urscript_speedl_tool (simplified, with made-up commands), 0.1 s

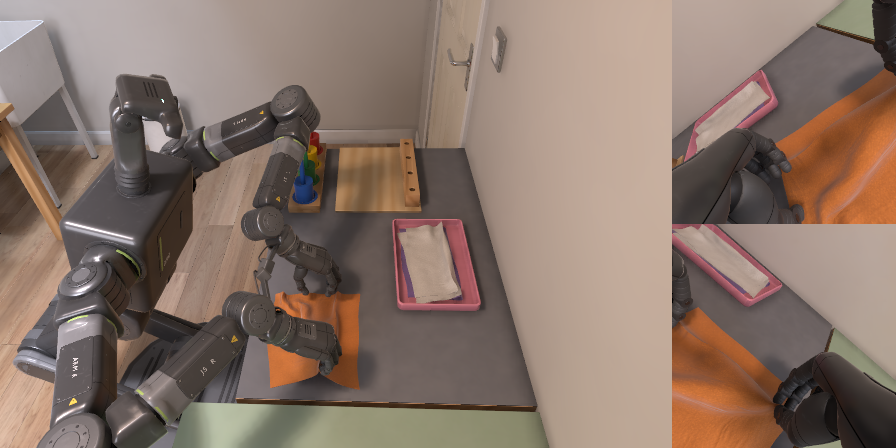R -66 829 528, 2 100 6, 100 -2 10, 0, tips 15 46 121, 21 59 125, 4 57 124, -13 54 122, -27 56 109. L -75 851 716, 1 100 -3, -100 1 3, 38, tips 15 -20 124, 21 -72 125, 4 -73 125, -12 -72 122, -28 -75 109. Base. Camera 891, -2 67 74, 100 4 0

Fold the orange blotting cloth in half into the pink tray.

right: speedl(in_tool([0.000, 0.000, 0.000, 0.00, 0.00, 0.00]), a=5)
right: rq_move(255)
right: set_thumb([0.000, 0.000, 0.000])
right: set_index([0.000, 0.000, 0.000])
right: set_middle([0.000, 0.000, 0.000])
right: set_ring([0.000, 0.000, 0.000])
right: set_little([0.000, 0.000, 0.000])
left: speedl(in_tool([0.000, 0.000, 0.000, 0.00, 0.00, 0.00]), a=5)
left: rq_move(173)
left: set_thumb([0.001, -0.029, 0.001])
left: set_index([0.000, 0.024, 0.000])
left: set_middle([0.000, -0.010, -0.001])
left: set_ring([0.000, 0.000, 0.000])
left: set_little([0.000, 0.000, 0.000])
set_base([0.000, 0.000, 0.00])
